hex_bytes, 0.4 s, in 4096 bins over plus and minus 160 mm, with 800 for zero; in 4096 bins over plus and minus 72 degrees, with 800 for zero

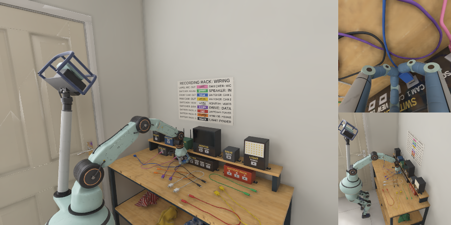R 83 611 1269, 14 98 13, 42 -18 89, 4, tips 0 1 132, 15 8 133, -11 6 131. Base. Camera 628, -1 15 99, 100 5 0

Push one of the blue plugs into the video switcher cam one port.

7D282682A80A7F57FEFFF800800800800800800800800800800800800
